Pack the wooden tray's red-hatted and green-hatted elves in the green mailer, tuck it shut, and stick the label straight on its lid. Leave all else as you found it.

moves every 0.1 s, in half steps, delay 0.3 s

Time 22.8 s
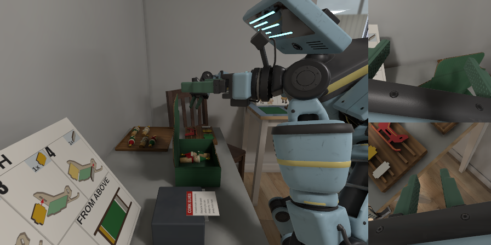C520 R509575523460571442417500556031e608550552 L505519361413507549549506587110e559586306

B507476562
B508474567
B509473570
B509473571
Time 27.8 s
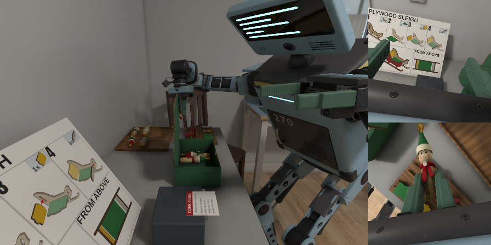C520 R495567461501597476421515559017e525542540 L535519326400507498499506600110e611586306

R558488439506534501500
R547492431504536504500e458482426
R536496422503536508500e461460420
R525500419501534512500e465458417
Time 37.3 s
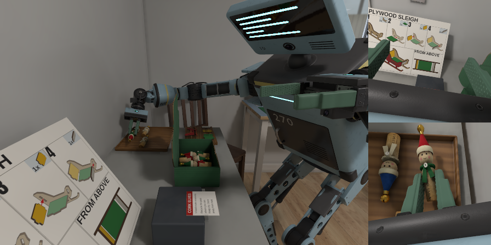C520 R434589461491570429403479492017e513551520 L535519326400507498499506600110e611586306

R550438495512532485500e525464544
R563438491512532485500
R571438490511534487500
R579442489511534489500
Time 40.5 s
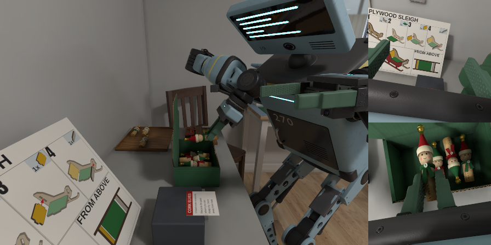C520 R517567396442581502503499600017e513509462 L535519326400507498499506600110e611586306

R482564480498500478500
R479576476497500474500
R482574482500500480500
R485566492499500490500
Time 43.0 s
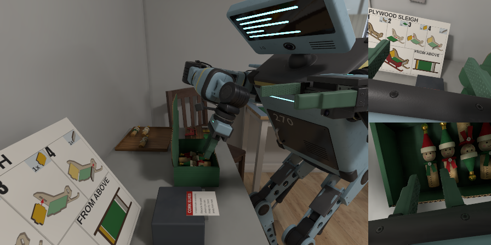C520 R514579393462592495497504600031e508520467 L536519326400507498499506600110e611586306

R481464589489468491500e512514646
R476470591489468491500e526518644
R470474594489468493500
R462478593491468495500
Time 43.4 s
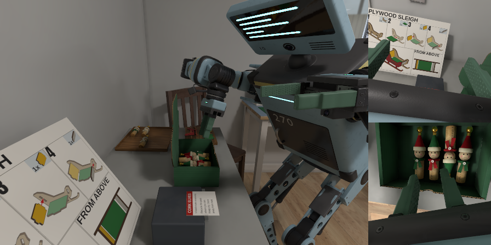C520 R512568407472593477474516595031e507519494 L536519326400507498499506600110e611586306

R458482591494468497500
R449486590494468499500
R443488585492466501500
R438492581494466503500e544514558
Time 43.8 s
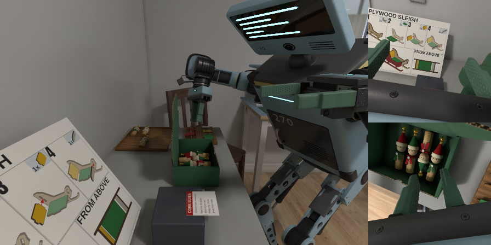C520 R506562427484592464453525584031e515524523 L535519326400507499499506600110e611586306

R432494578495466507500
R426496574493468509500
R421502571493468511500
R419506567494468515500
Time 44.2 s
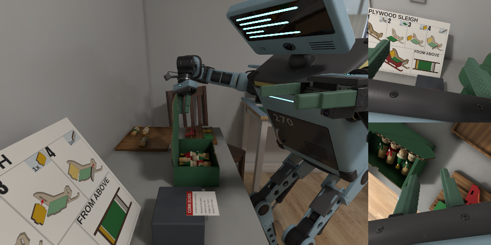C520 R494560447494590456433529568031e525529540 L535518326400507498499506600110e611586306

R416510563494470517500
R414514564494470519500
R414518562494470521500
R414520562491474525500
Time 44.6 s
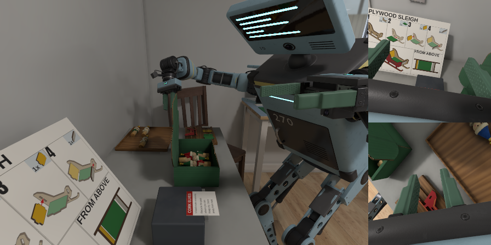C520 R477560463499587450416526548031e529532544 L535519326400507498499506600110e611586306

R418524561491476527500e493506491
R424526561491478529500
R428526558489478529500
R434530555487480530500
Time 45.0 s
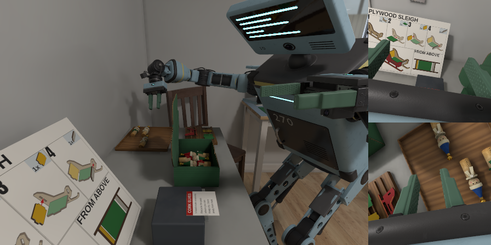C520 R458563477497583444405515527031e526535542 L535519326400507498499506600110e611586306

R439532553485482532500
R452528543489486527500
R467520532492490521500
R480512516494494515500
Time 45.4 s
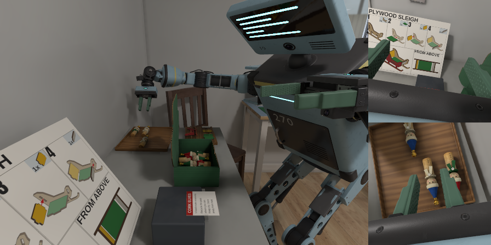C520 R442569491490576436401495510031e523537538 L535519326400507498499506600110e611586306

R491506507
hold
hold
hold
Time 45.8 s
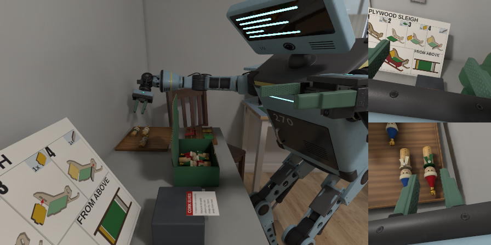C520 R434574498483569429402480503031e520541535 L535519326400507498499506600110e611586306

hold
R498516484500502500500
R496534464
R494554446502504500500
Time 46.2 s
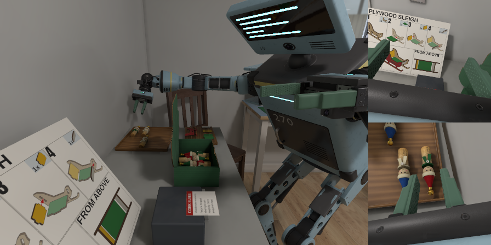C520 R434574498483569429402479503031e520541534 L535519326400507498499506600110e611586306

R491564437502506500500
R491562439
R491554451500502500500
R492546465
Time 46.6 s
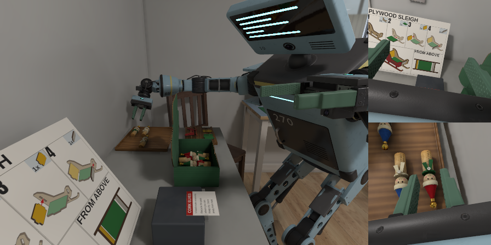C520 R433583489481569431402479505031e520544534 L535519326400507498499506600110e611586306

R494538479
R497520490
hold
hold
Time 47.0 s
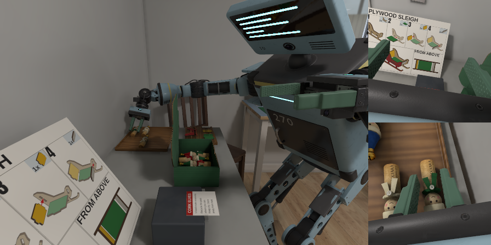C520 R431595479481570431402479507031e518549529 L535519326400507498499506600110e611586306

R500500500500500500484
hold
hold
hold
R500488502
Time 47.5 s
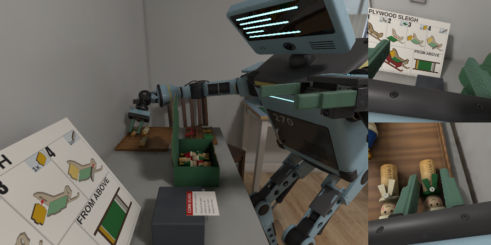C520 R431596479480570431402479507027e517550528 L535519326400507498499506600110e611586306

R501464506e499478508
R505446508502506496500e508466519
R513442507507514491500
R524450501513520487500
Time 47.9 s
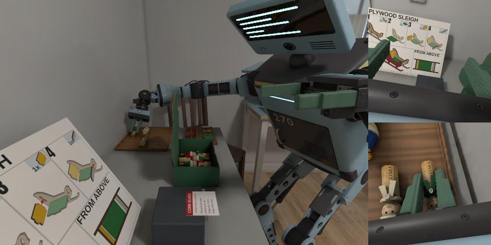C520 R431595479480570431402479507018e518550528 L535519326400507498499506600110e611586306

R540462494514526482500
R557472488514528482500
R571476482514528482500
R582478477514530482500
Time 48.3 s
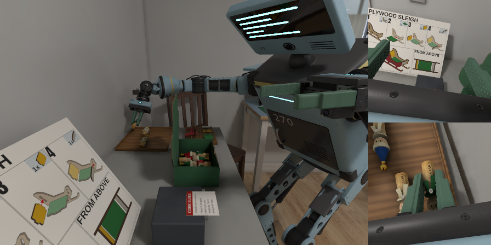C520 R434583480478574436402485515017e520542534 L535519326400507498499506600110e611586306

R590480472514530484500
R595480470512530485500
R595482468511530487500
R595484464511530487500
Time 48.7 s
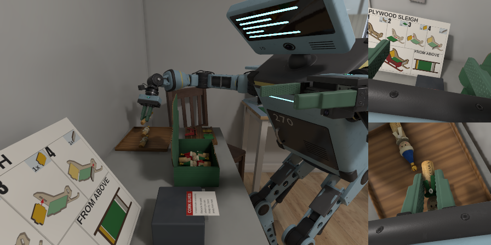C520 R448578476476583450407494535017e527537543 L535519326400507498499506600110e611586306

R594484458511532489500
R592486454509532491500
R589486448507532493500e478482480
R584488443505532493500e466478463
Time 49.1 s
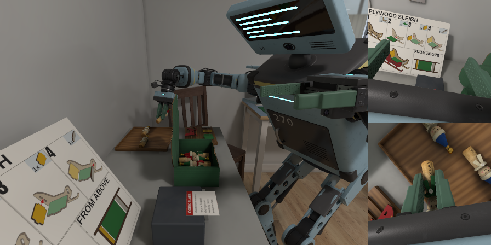C520 R469573469474590464417498556017e532535548 L535519326400507498499506600110e611586306

R577488435506534495500e454478447
R568490426504534498500e442478428
R562492421502532502500e440472414
R553494414500532504500
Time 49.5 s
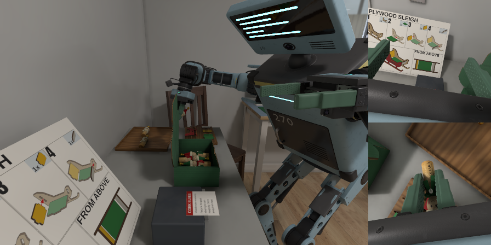C520 R489570457471593476433498574017e528531543 L535518326400507498499506600110e611586306

R547494410499532506500
R538494407497532508500
R532496404497530508500
R529498400495530511500e479472361
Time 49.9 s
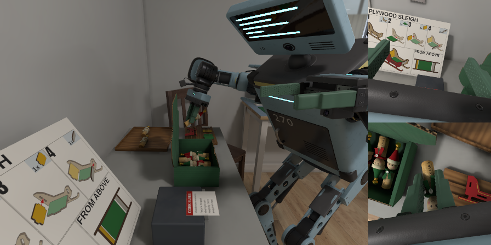C520 R503568440465593486454496589017e515525524 L535519326400507498499506600110e611586306

R525498401495530513500e493472362
R522498403494528515500e510462368
R520500403494528517500e524456371
R517498414494524517500e534456386
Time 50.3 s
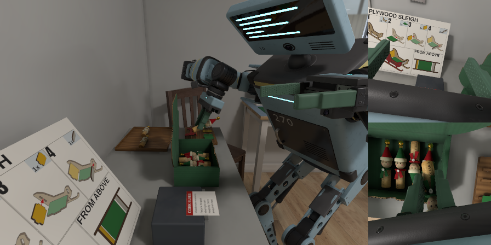C520 R510568418456590493477496597017e507520494 L535519326400507498499506600110e611586306

R511498436496518515500e531470416
R506498463495512509500e519486454
hold
hold
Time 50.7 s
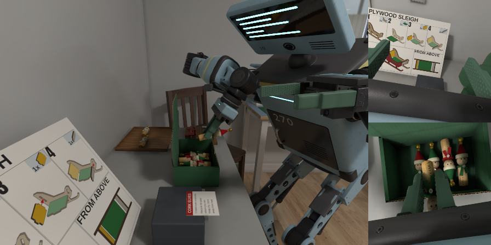C520 R515567397445583500498498600017e511511465 L535519326400507498499506600110e611586306

hold
hold
R485512492500500498500
R468528483501500494500
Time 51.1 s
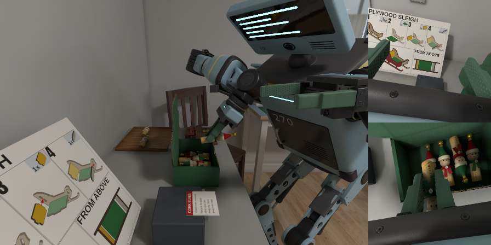C520 R516567392441581502504500600017e514509459 L535519326400507498499506600110e611586306

R453542475501500490500
R442550470499500488500
R438556468498500486500
R440556470499500488500
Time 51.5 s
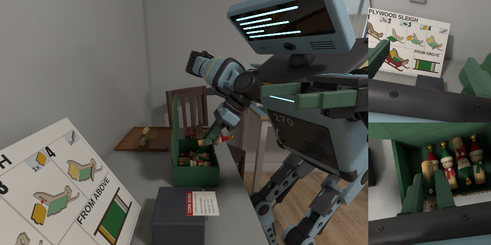C520 R512570391443582502503500600017e513512459 L536519326400507498499506600110e611586306

R458558480499498492500
R475560491500498496500
R486554500e498524496
R494544505
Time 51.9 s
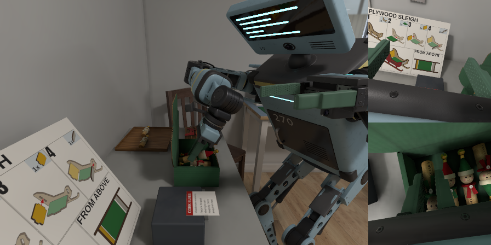C520 R499582384452587502504500600017e511521458 L535519326400507498499506600110e611586306

R498532504
R502526504
R502516502
hold
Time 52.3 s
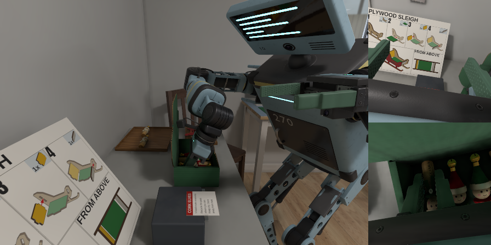C520 R495593383453588502503500600017e510528457 L535519326400507498499506600110e611586306

hold
hold
R500502500500500500514
R500502498
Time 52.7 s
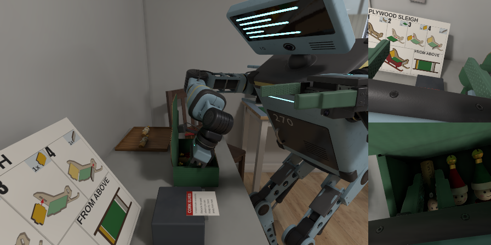C520 R496597384453588502503500600017e510529457 L536519326400507498499506600110e611586306

hold
hold
R502486500
R504462500
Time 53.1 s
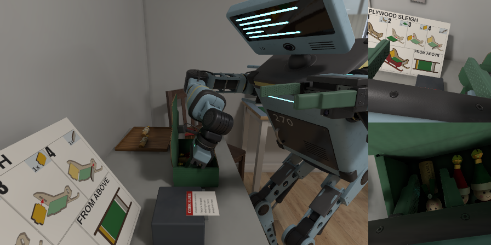C520 R496597384453588502503500600031e510530457 L535519326400507498499506600110e611586306

R513436505
R528418513
R541416528500500504500
R553426541501502506500
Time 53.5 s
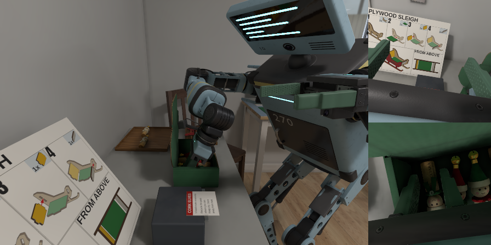C520 R496591384453588501503500600031e510528457 L535519326400507498499506600110e611586306

R562436550501502506500e507448523
R564440553503500506500
R557448546502500504500
R542462536500500502500
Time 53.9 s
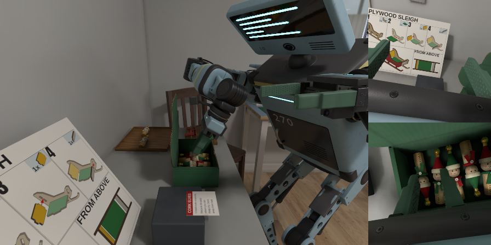C520 R507574391450587501504501600031e510517462 L535519326400507498499506600110e611586306

R526478521500500502500
R511492509
hold
hold
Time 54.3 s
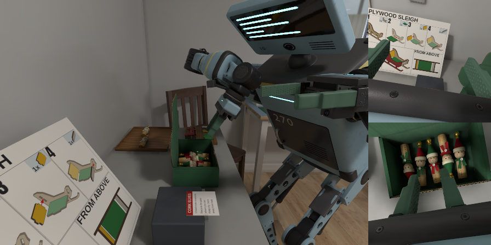C520 R518564400447585501503500600031e512508467 L536519326400507498499506600110e611586306

hold
hold
B499503495
B497509488
B496515480
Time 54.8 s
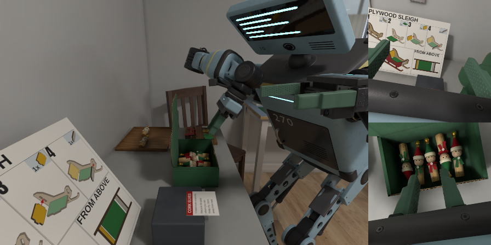C520 R518563400447585502503500600031e512508467 L535519326400507498499506600110e611586306

B494520472
B493525465
B492529459
B491532456
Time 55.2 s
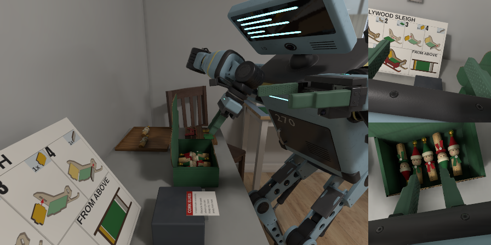C520 R520563401447585503507500600031e515508468 L534518327400507502502507600110e609586304

R500500500 B491534453
B491535451
B491535451
B491534453
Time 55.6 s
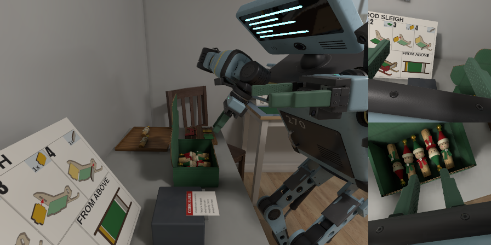C520 R524563405448585510519500598031e528508472 L529519329401507514514506599110e601586297

B492531456
B492528460
B493524466
B495519473
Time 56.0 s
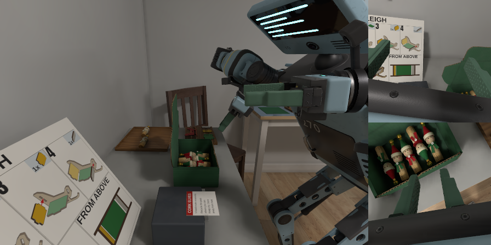C520 R530563408450585518533500594031e544508474 L524519332404507528529506596110e590586290

B496513481
B498508489
hold
hold
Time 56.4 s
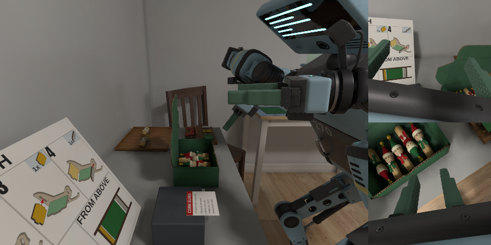C520 R535563410452585523543500590031e555508474 L520519335408507539539506592110e581586287

hold
hold
hold
hold
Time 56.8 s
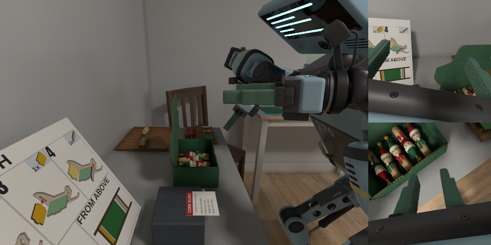C520 R535563410453585524545500589031e557508474 L519519336409507540541506591110e580586286

hold
R492496503500492496505 L496500504495504494460
R485490506501482492500 L493500509489508491460
R477486509503474490500 L489500513485510488460
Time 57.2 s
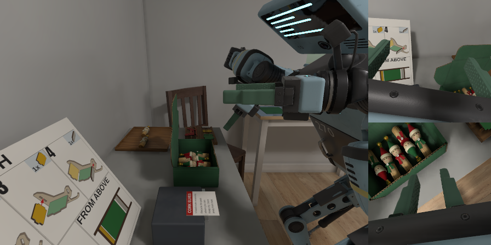C520 R535563410453585524545500589031e557508474 L519519336409507540541506591110e580586286

R471484511503468488500 L488498515482512484460
R469482511503466488500 L488498517480514482460
R467480512503466488500 L488500519480514480470
R469482511503464488500 L488500519480514480500
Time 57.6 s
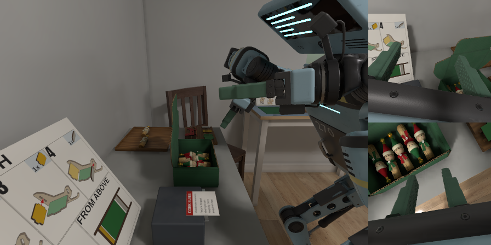C520 R531561411455588518530496595036e558508478 L518519338412518545547511588073e577580284

R469484513501464490500 L488500519478516482500
R469484513501464492500 L488502521478516484500
R469484515503464490500 L488502523478516484500
R469484515503464490500 L489504525478516484500e475450509
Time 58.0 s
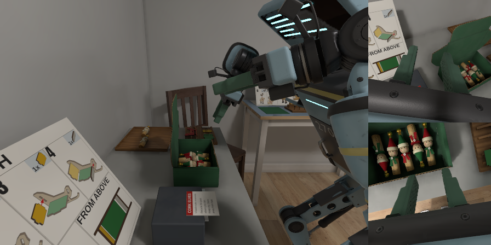C520 R524557414460591508503493600036e560510485 L515518342422537549558517580036e570568282

R469484515501464492500 L489506525478516484500e482444502
R469486515501464494500 L487506526478516486500e486444500
R469488515501462494500 L485508528476516486500e485446506
R470488517501462494500 L481512530476516486500e483450512
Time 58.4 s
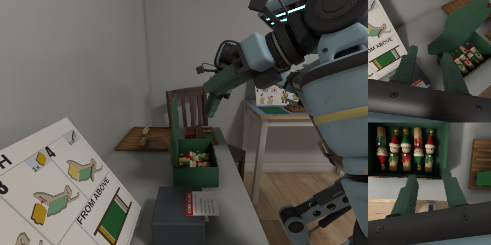C520 R517553418466594499475492597036e561512490 L512519347434555551570522568036e563557285

R472488519501464494500 L477514531479518488500e484454516
R472490519501464494500 L473520531479520490500e481466526
R472490517501462494500 L471524533479520490500e481468528
R472490517502462496500 L467528532481520488500e481466530
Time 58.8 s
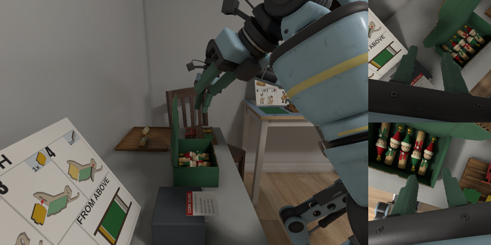C520 R511550421473596491449493585036e561514493 L508522354447570547580525554036e560545286

R472490517502464496500 L465530530481520488500e480472536
R472490517502464496500 L465532526481522490500e478476543
R472492517502462496500 L462536524481522488500e484470538
R474492517500462496500 L464536520482520486500
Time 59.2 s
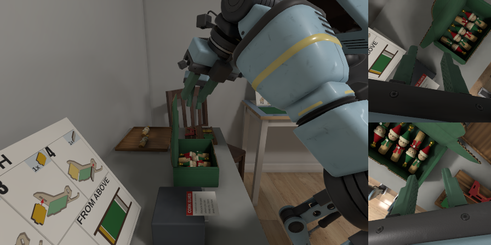C520 R504548426480597485426495567036e561516493 L501527361461582542590524537036e556537292

R474492517500464498500 L467536516482520486500
R473492515502464498500 L471534513482520486500e485474548
R473492515502462498500 L477530509484518484500e487466548
R473492515500462498500 L482526504486518481500e491466547
